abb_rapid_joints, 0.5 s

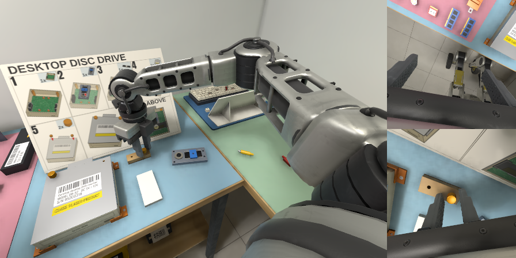R joints 97 37 -104 91 -85 80 -150, 486 -171 28, 0 0 -100, 39 -92 0, 26. L joints -21 134 42 107 132 -89 40, 371 253 256, 0 0 -100, 0 -100 0, 110. Torso joints 308. Head -40 38. Camera 106 -55 393, 60 -51 -62, -64 -77 0
T_ROB_R: MoveAbsJ [96.6,36.8,-104.0,90.8,-84.7,80.0,-150.0], vmax, fine, tool0;
T_ROB_R: g_MoveTo 26.3;
T_ROB_L: MoveAbsJ [-21.3,133.7,41.7,106.8,131.8,-89.0,40.5], vmax, fine, tool0;
T_ROB_L: g_MoveTo 110.0;
Set_torso [307.7];
Set_head [-39.9,38.0];

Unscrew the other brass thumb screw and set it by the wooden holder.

T_ROB_R: MoveAbsJ [104.1,33.9,-103.6,88.7,-77.8,84.6,-128.3], vmax, fine, tool0;
T_ROB_L: MoveAbsJ [-21.3,133.7,41.7,106.6,131.9,-89.1,40.4], vmax, fine, tool0;
Set_head [-39.8,38.1];
